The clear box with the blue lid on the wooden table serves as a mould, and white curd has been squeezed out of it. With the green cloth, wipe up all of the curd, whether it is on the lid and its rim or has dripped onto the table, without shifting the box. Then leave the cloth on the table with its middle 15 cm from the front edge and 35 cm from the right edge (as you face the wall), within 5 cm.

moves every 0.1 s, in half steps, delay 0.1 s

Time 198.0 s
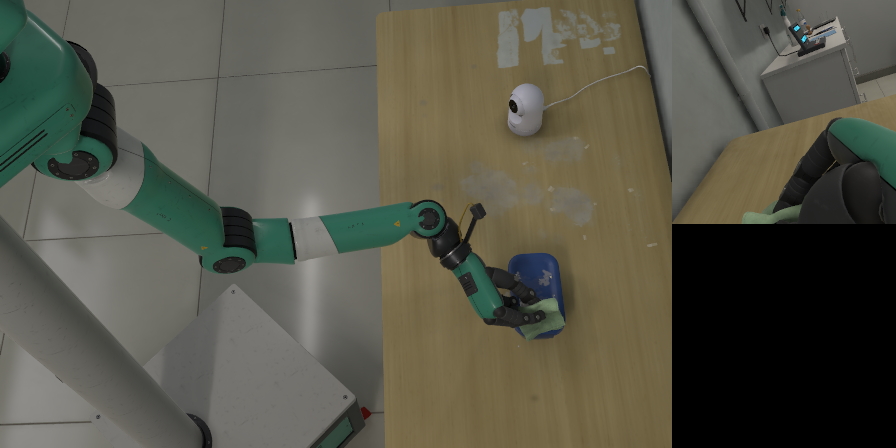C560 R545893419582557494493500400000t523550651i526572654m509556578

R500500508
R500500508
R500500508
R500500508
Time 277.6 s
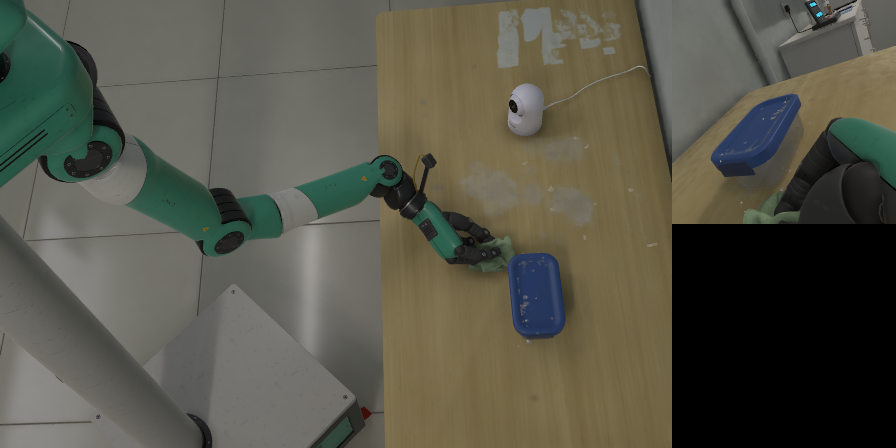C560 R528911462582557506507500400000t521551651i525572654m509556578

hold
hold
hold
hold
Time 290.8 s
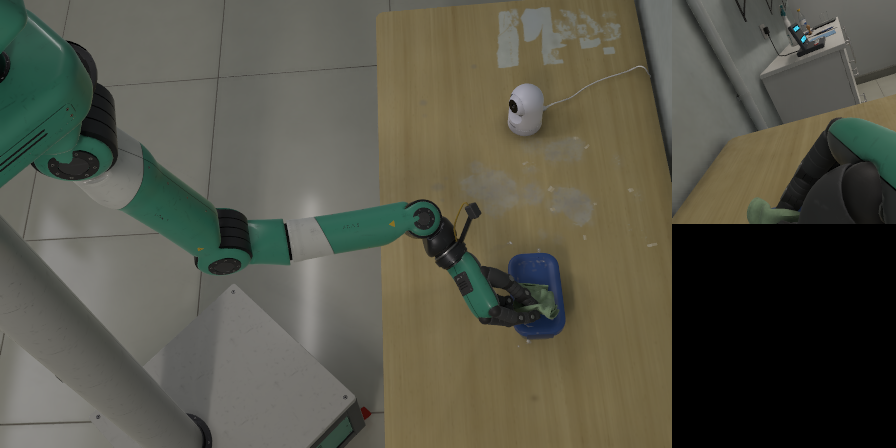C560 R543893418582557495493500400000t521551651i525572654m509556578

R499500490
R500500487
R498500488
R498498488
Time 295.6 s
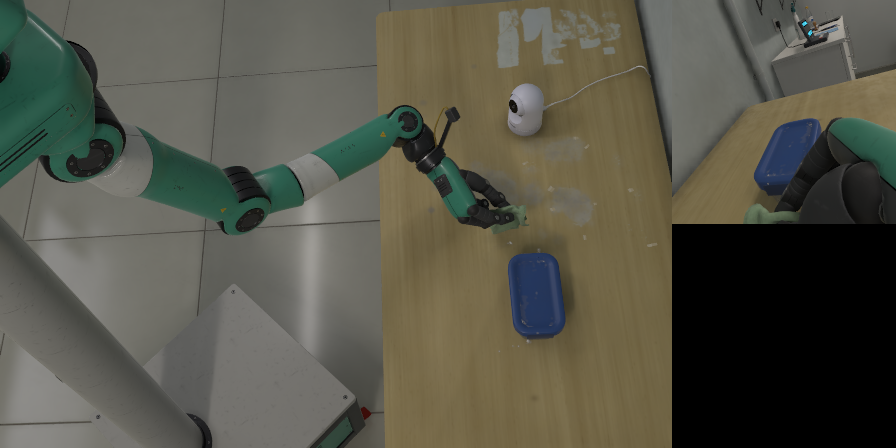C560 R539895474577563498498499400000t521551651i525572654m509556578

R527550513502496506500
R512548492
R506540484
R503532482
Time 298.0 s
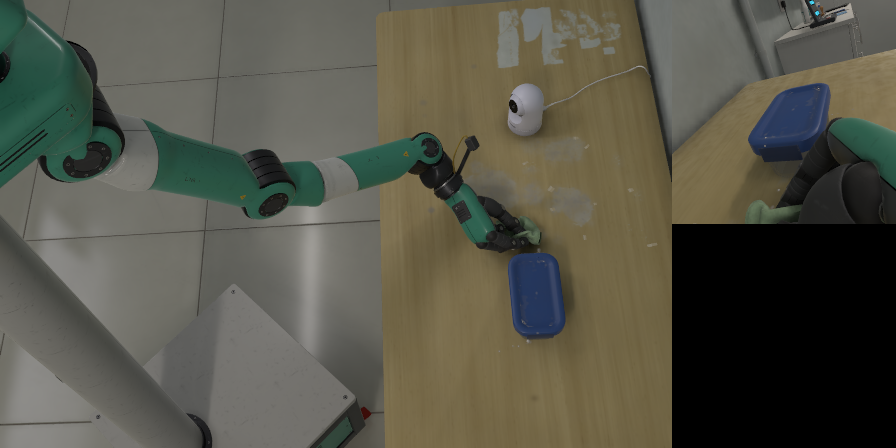C560 R543911467576565500500500400000t521551651i525572654m509556578

R500500494
hold
R501500496
R501500496
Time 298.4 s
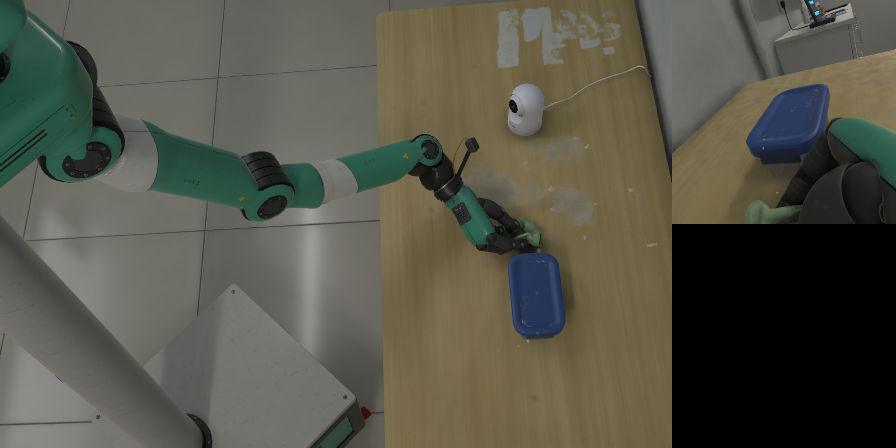C560 R543911466576565500500500400000t521551651i525572654m509556578

R501502496
R501500496
R500500494
R500500494
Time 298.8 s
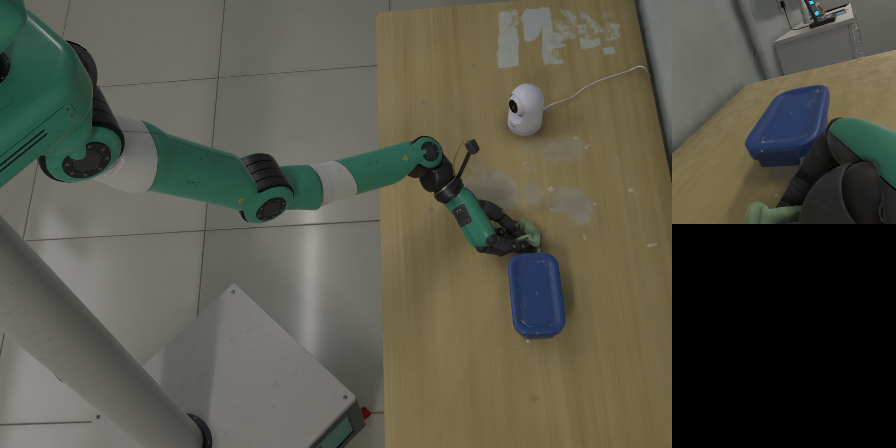C560 R543911464576565500500500400000t521551651i525572654m509556578

R501494496
R498476501
R494456506
R492444509
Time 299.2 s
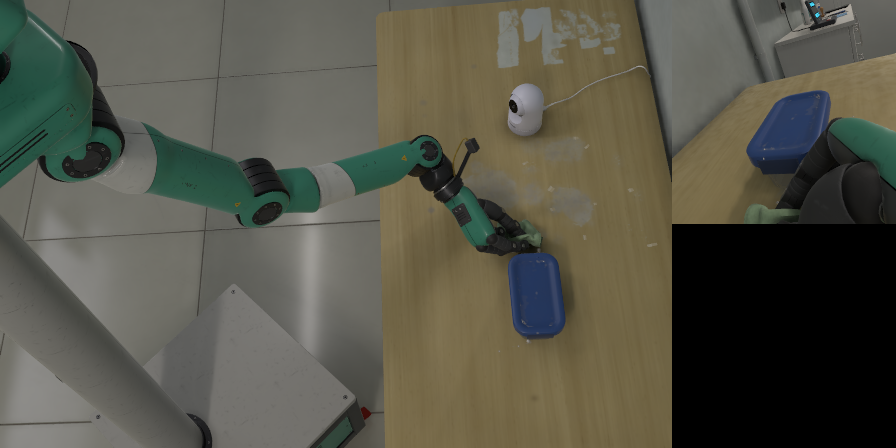C560 R542904465575566500500500400000t521551651i525572654m509556578

R490444509
R473446506
R451454498
R429470488
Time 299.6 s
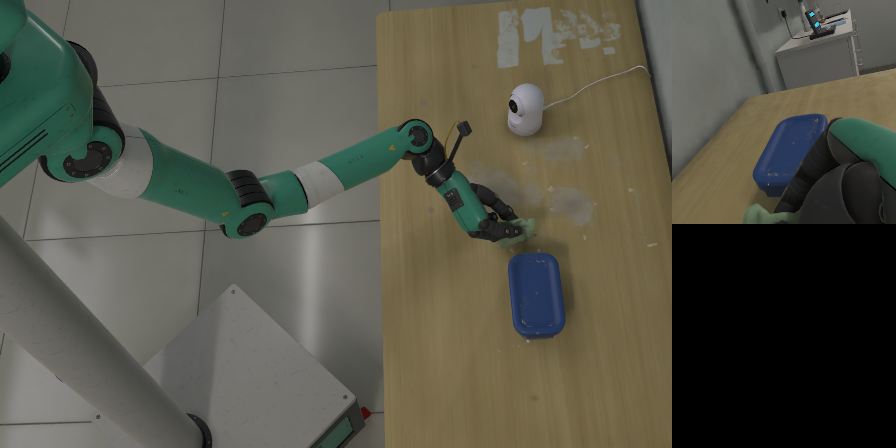C560 R536894466575566500500500400000t521551651i525572654m509556578

R415484482
R423492481
R443496486
R471498494
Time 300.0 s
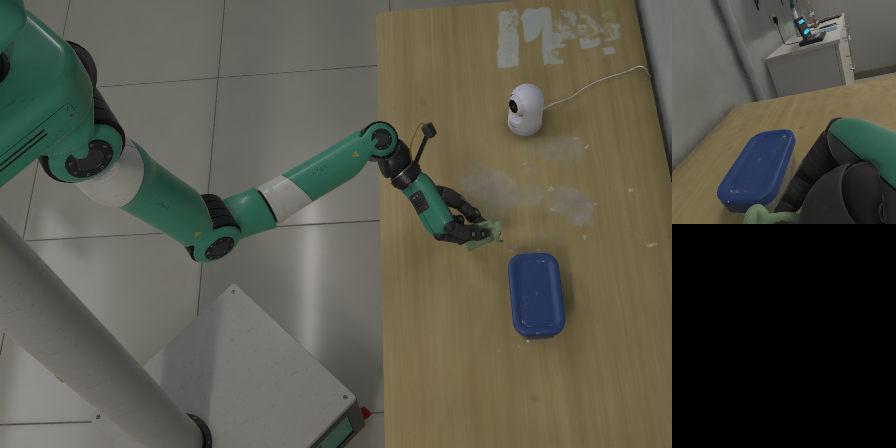C560 R520891462575566500500500400000t521551651i525572654m509556578

R491500498
hold
hold
hold
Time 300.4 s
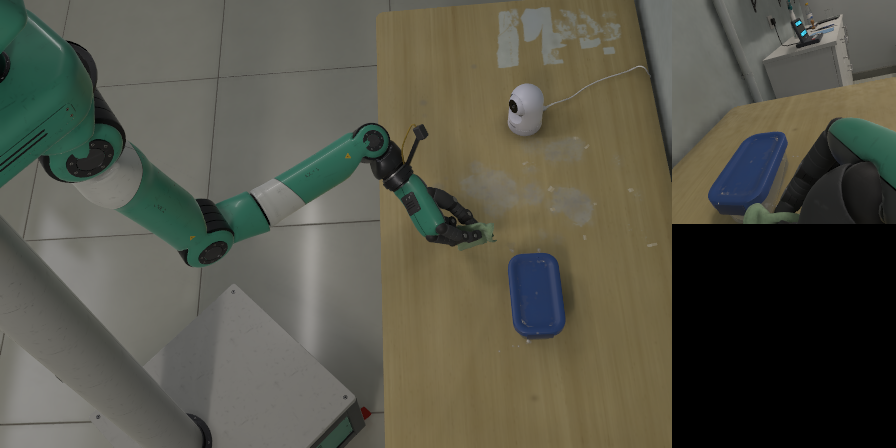C560 R519891462576565500500500400000t521551651i525572654m509556578

hold
hold
hold
hold
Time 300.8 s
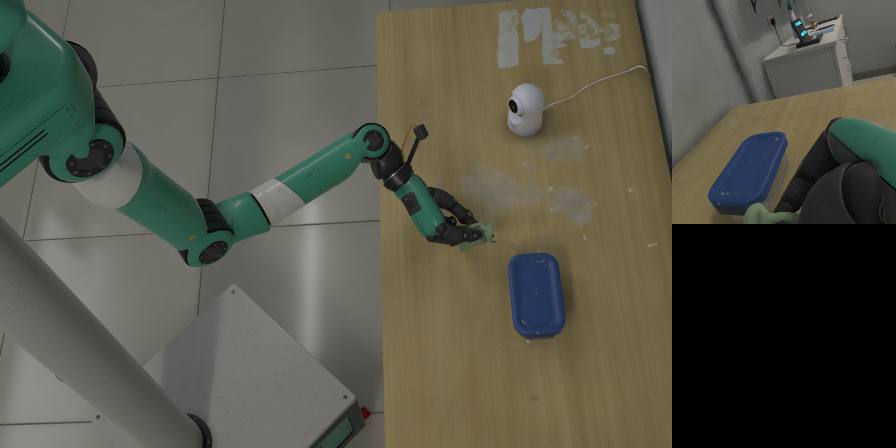C560 R519891462576565500500500400000t521551651i525572654m509556578

hold
hold
hold
hold
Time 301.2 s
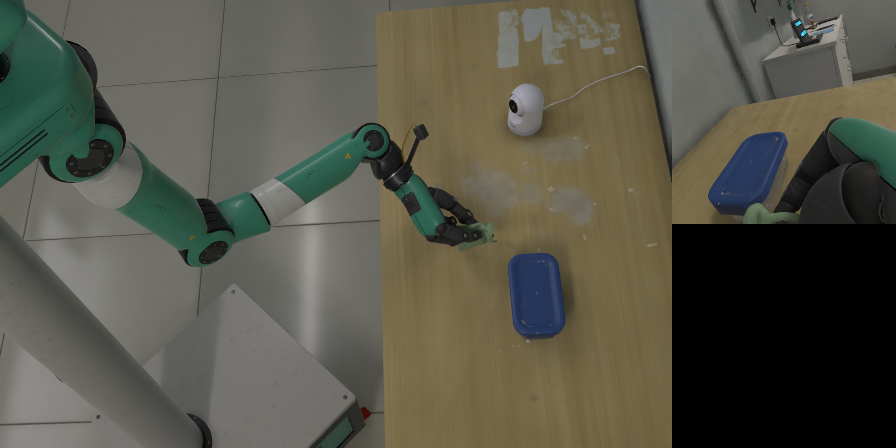C560 R519891462576565500500500400000t521551651i525572654m509556578

hold
R494502479
R489504455499500498500
R481506431501500496500
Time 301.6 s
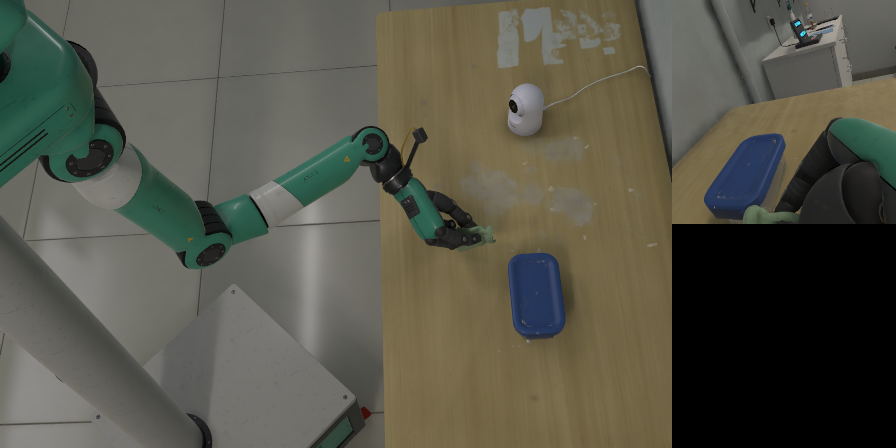C560 R517892456576565500500500400000t521551651i525572654m509556578

R476510415500500494500
R474510408500502494500
R475510405498502494500
R475512405498502494500
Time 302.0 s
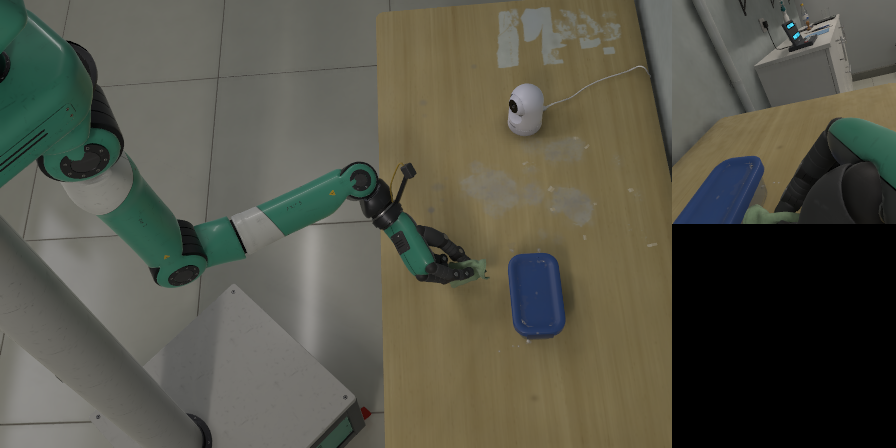C560 R512894438578562500499500400000t521551651i525572654m509556578

R475514409500502494500
R479518418500502494500
R485526429
R491532442
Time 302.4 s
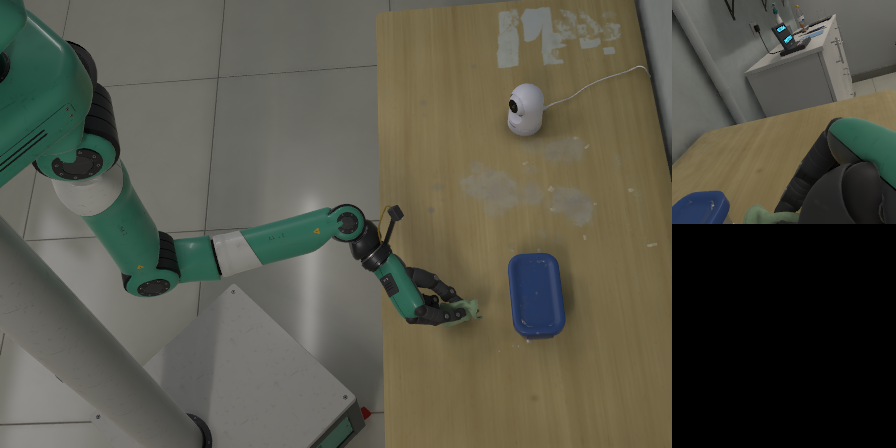C560 R507899418580560500499501400000t521551651i525572654m509556578

R494536454
R499538461498502499500
R500536466
R500532471499500498500
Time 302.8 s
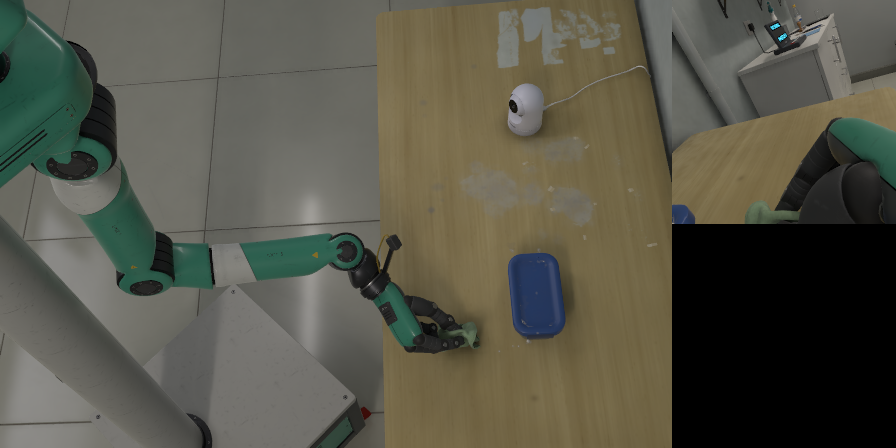C560 R507906410581559499499500400000t521551651i525572654m509556578

R499528475
R500516485
hold
hold
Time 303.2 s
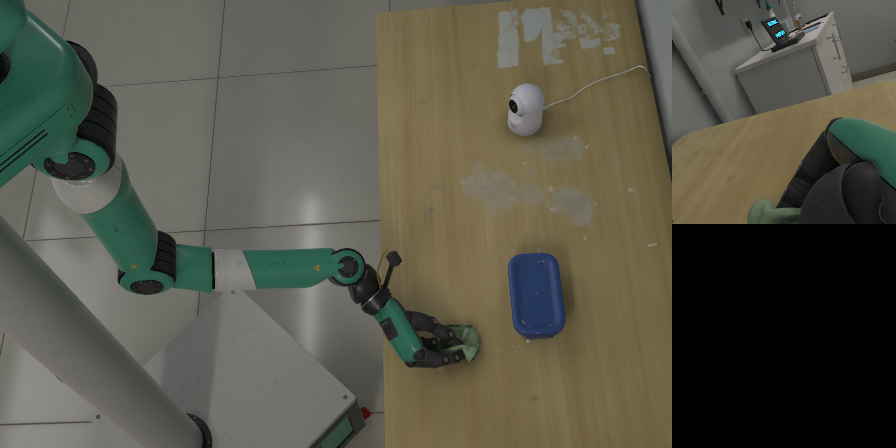C560 R507910407581558499499500400000t521551651i525572654m509556578

hold
R500500500
Rt503519492i504478491m500500501
Rt501505497i501491496m500501504
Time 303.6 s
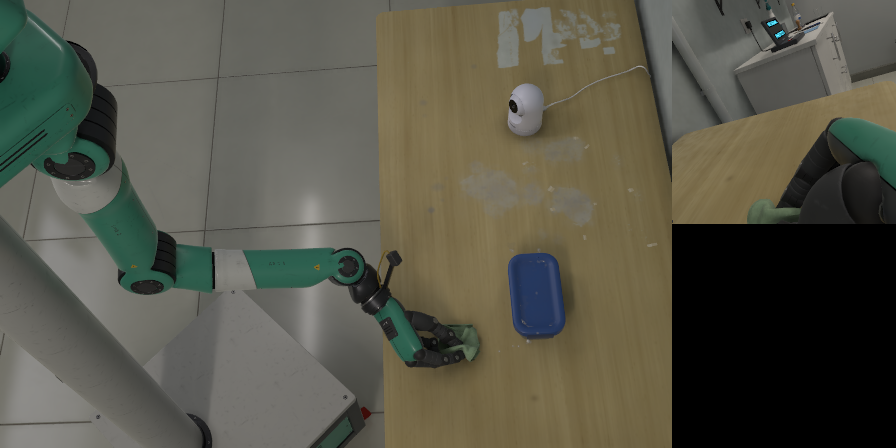C560 R507910407581559499499500400000t521551651i525572654m509556578

Rt500489501i498505500m500499512
Rt499484502i497511501m500500510
Rt500483502i498512501m500500504
Rt500490501i499507501m500500503
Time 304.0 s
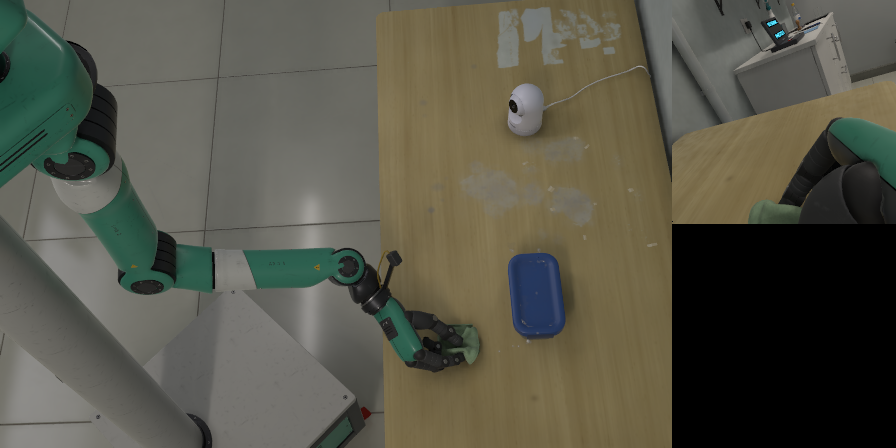C560 R507910407581559499499500400011t521536653i523581655m509555589

Rt500497500m500500503
hold
R500490500t500496500i499504500m500500502
R500472500
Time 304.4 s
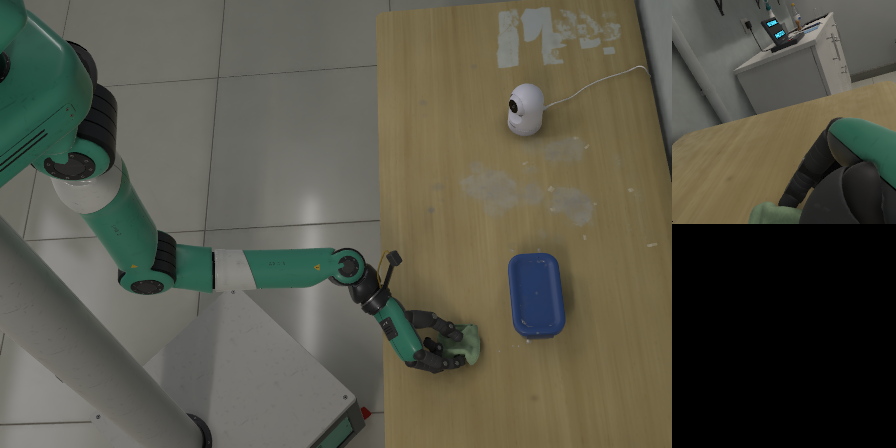C560 R507909407581558499499500400017t521533653i523584655m509555592

R499454498t500496500
R500440492t500492500i499507499
R501430483t500496500i499504499
R500422473t500492500i499508500
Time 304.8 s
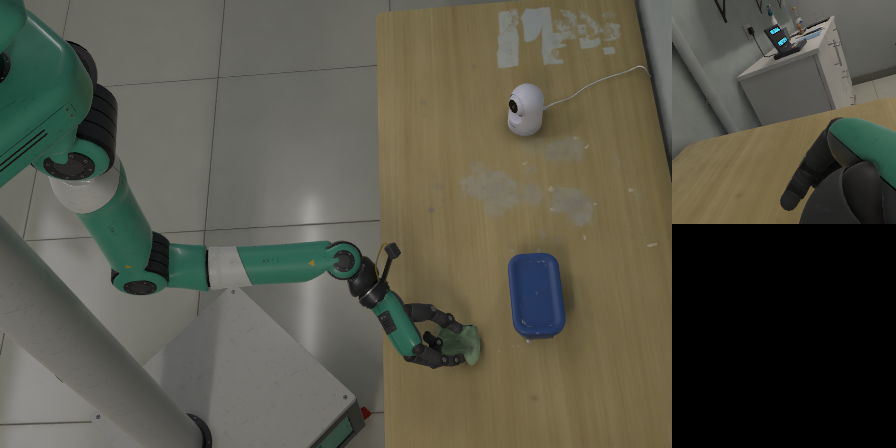C560 R507894404581559499499500400028t521525653i522591654m509555592

R499418463t500497500i499503500
R500418458t501492500i500507500
R501428462t500496500i500503500
R502444472t500492500i500508500
